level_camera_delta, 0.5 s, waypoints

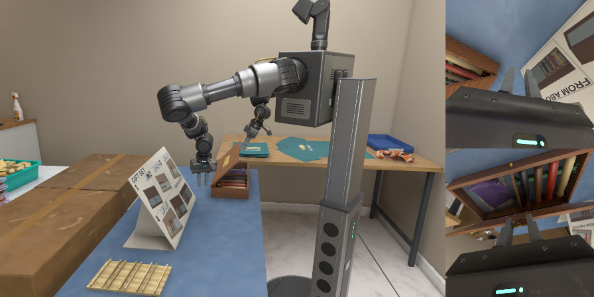R 120 409 1500, -43 90 4, -8 0 -100, 28. L -86 508 1217, -6 97 22, -95 0 -30, 21. Base. Camera 622, 0 27 96, 100 -1 0

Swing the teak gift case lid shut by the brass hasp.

R562630495498500479497 L500500501500500500500 B500500500
